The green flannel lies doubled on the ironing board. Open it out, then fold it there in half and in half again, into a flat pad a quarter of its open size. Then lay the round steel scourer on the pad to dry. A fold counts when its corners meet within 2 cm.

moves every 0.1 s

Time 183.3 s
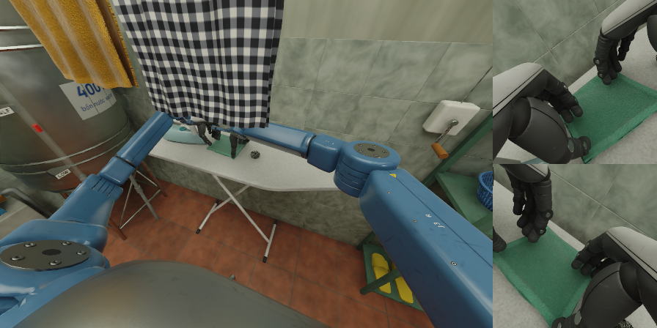C541 R483635442485598515514487598095t521508677i530625678m506625678r482626673l461628654e571567324 L449629455523597504439518423037t521463677i530405678m506404678r483403673l461401655e375608334

R501504498502500500500e495515499
R501502498e495510499
Rt500499499
R499501499501501500500
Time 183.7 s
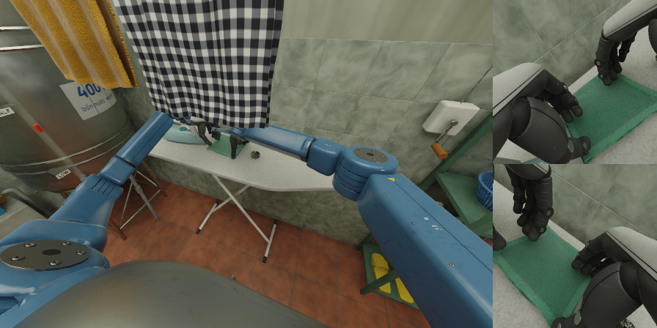C540 R483636442485597517514485598095t522509677i530625678m506625678r482626673l461628654e571570324 L449629456523597504439518423037t521463677i530405678m506404678r483403673l461401655e375608334

R498501500501502500500
R497501500501502499500
R497500500501503499500
R497500500501503500500t503501501
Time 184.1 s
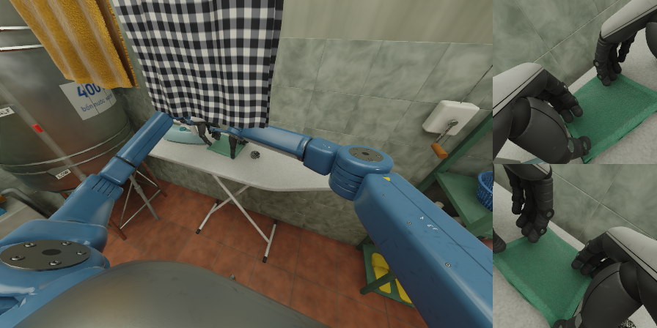C540 R482636443486598517517486598097t519507676i530625678m506625678r482626673l461628654e568570324 L449629456523597504439518423037t521463677i530405678m506404678r483403673l461401655e375608334

R497500500
R498498499500502500500t504502501
R499496499
R502492501499500501500t504502501
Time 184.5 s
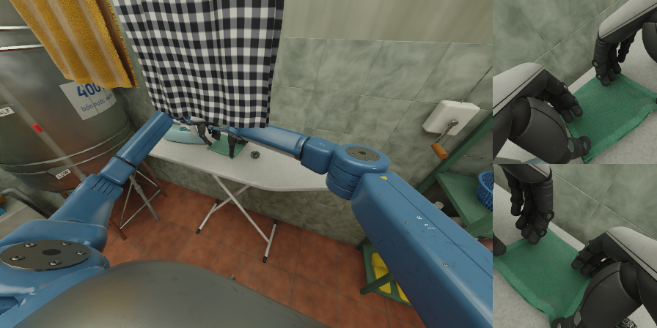C541 R481636443486598516518487597095t522508677i530625678m506625678r482626673l461628654e566570324 L449629455523597504439518423037t521463677i530405678m506404678r483403673l461401655e375608334

R506490502498497501500t502501500
Rt499500500
hold
R500498498
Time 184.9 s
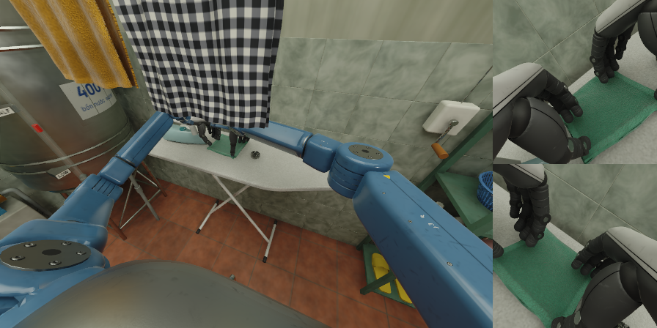C541 R482634444485598514516489598095t522509677i530625678m506625678r482626673l461628654e567568324 L449629455523597504439518423037t521463677i530405678m506404678r483403673l461401655e375608334

hold
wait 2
R508500501499497500500 L505502495502498499500
R516501504498494500500 L508506492504496498500
R520502506498493501500 L509508491504496497500
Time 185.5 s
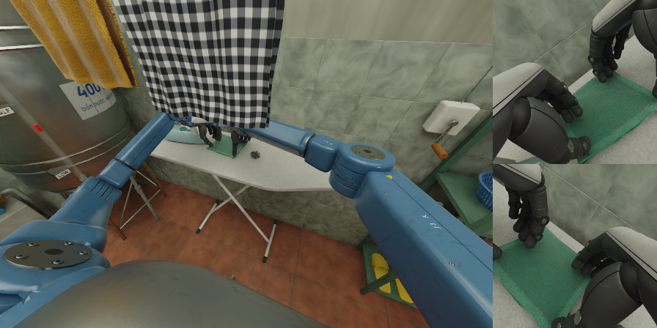C541 R484634444485598512513490599095t522509677i530625678m506625678r482626673l461628654e569569324 L451630455524597506440520422037t521463677i530405678m506404678r483403673l461401655e374610331

R516502505499493501500 L509508493503496497500
R509504502 L505508495503497498500
R505505501 L502507497
R502503501 L500504498501500499500
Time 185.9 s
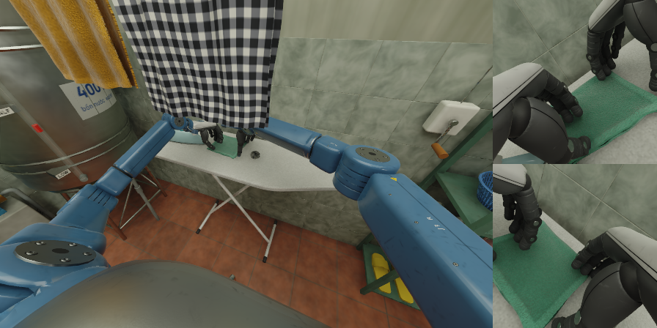C541 R489637447484598509505492600095t522509677i530625678m506625678r482626673l461628654e571570324 L453634453526596513445526421036t522462677i530405678m506404678r483403673l461401655e372613327

R502500502
R503499503
R503499504
R503498503
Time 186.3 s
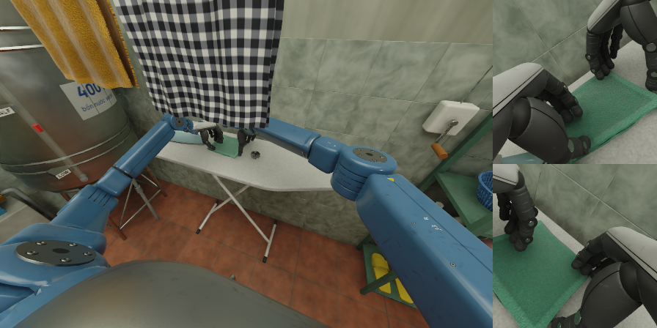C540 R490637449484598509506492599095t522509677i530625678m506625678r482626673l461628654e570570324 L454634453527595513445526421036t522462677i530405678m506404678r483403673l461401655e372613327

R502498503 Lt499502500
R502498503500500500500
R502499503
R503498503
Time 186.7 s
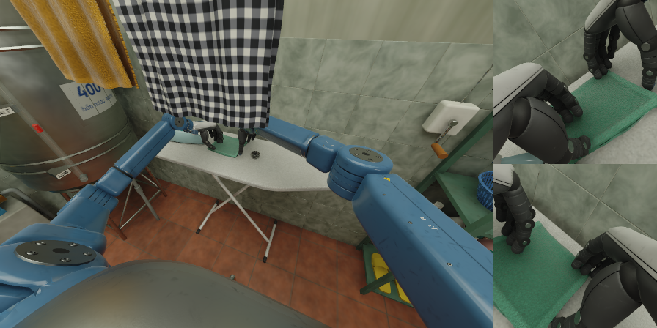C540 R491637450484598509505492600095t522509677i530625678m506625678r482626673l461628654e567570324 L454634453527595513445526421036t521462676i530405678m506404678r483403673l461401655e372613327

R503498503
hold
hold
hold
